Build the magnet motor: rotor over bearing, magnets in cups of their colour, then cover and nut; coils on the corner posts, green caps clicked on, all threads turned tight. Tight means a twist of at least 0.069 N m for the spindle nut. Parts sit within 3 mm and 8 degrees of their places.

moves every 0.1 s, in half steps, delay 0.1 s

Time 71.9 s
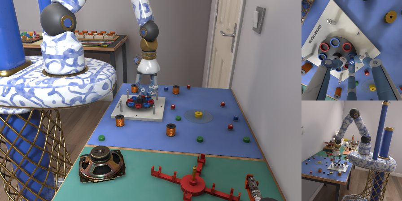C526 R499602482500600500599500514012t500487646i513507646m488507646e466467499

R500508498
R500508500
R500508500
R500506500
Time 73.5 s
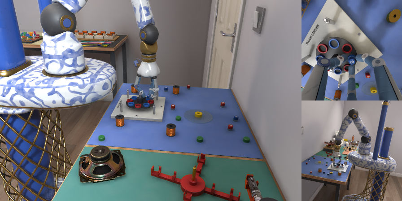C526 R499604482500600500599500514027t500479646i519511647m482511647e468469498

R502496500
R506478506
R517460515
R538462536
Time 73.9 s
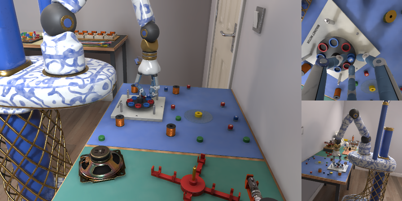C526 R501599484500600500599500514028t500478646i519511647m481511646e464467499

R560476556e481520543
R570492568e497536548
R573502569e511544541
R572510567e518548537
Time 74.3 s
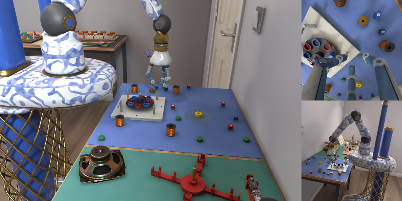C526 R516596498499600499599501514029t500478646i519511647m481511646e463474509

R570514568502500498500e524552533
R571516570e528554526
R572518567e529558522
R572518567e533562518
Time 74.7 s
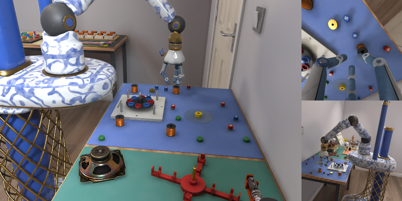C526 R532599513500600499599501514029t500478646i520511647m481511646e469487516

R570520568504500500500e535564512
R566522562
R558522554
R543524539
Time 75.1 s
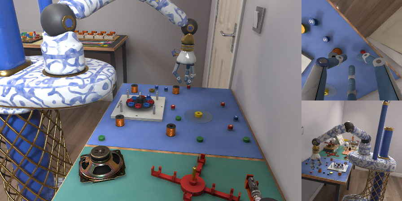C526 R546604526499600499599501514029t500478646i520511647m481511646e477502518

R528522524
R515512511
hold
R502500500
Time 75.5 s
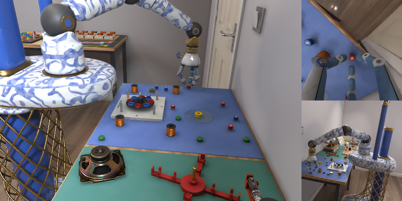C526 R550607530500600499599500514029t500478646i520511647m481511646e480507518

hold
R500502500t500502500i497499500m502499500
R500514500t500504500i496498500m504498500
R500524500i496498500
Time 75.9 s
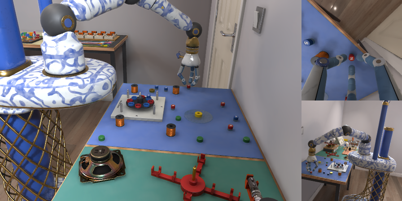C526 R550608530500600500599500514025t500480646i518510647m482510646e480508517

R500520498t500504500i496497500m504498500
R500510498t500504500i496497500m504498500
Rt500504500i495497500m504498500
Rt500504500i495497500m504497500
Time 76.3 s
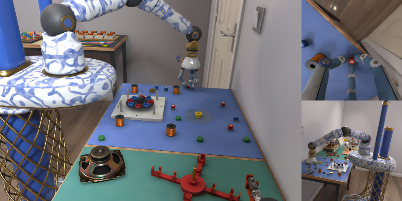C526 R550611530500600500599500514016t500484646i514508647m487508647e481509517

Rt500499500i500500499m504497500
Rt500502499i496498498m503498498
Rt500506497i491495495m508496495
R498496500t500509496i488494494m509495494
R492476495500504500500
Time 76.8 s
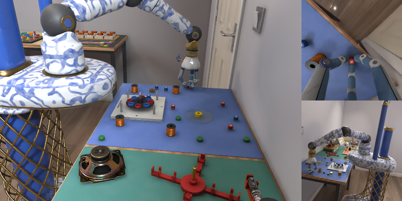C526 R550611530500600500599500514013t500484646i513507647m488507646e480509517

R481456487500508500500i490494495
R458450467500510500500e464438506
R437456450500510500500i490493494
R424466441498510500500t500509496i488492493m510494494
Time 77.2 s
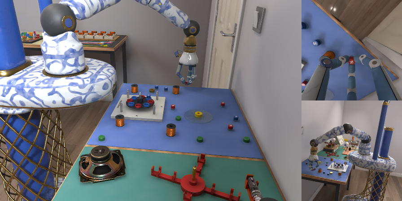C526 R543602525500600501600500508013t500485646i512507647m489507646e473495518

R418478437498510500500t500510495i487492492m511494493
R416484437498510500500t500511495i486491492m512493493
R416488435498510502500e459446487
R416490435498510502500
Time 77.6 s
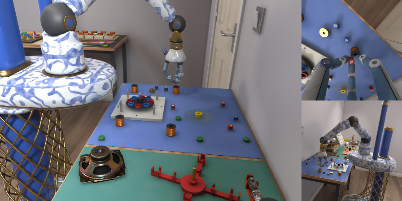C526 R525598511501600501600499500012t500485646i512507646m489506646e463480515

R418492435498510502500
R416494435498510502500
R418496435498510502500
R424502439496510500500
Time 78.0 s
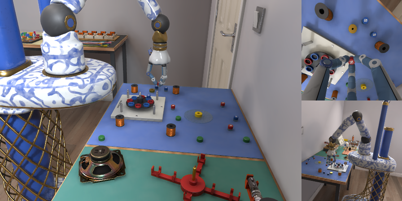C526 R506597497501600501600500492012t500485646i512507646m489506646e458469507

R432512446498510500500e495478478
R452520463498510502500e509494487
R471524478498510502500t500509496i489492494m509495496e520506495
R485516489t500508496i490493494m508496496
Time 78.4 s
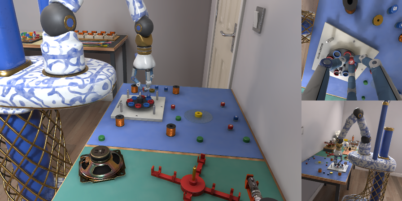C526 R494600487501600500599499485012t500485646i512507646m489506646e459466503

Rt500507497i491493495m507496497
hold
Rm507495496
R502502500500500502500
